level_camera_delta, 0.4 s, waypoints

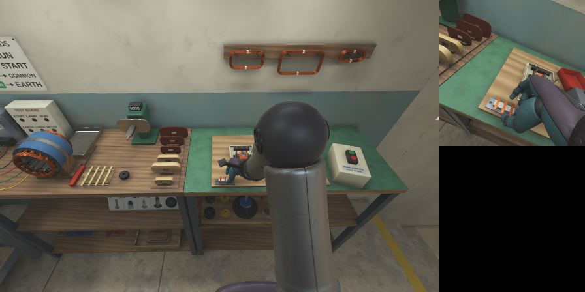R 36 675 518, -33 95 0, 0 0 100, 21, tips 15 22 124, 15 72 125, 7 43 74, -10 40 66, -21 39 60. Camera 730, 0 69 72, 100 0 0

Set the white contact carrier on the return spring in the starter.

R499524503500502499501t500500500i500500500m500500500r500500500l501500499
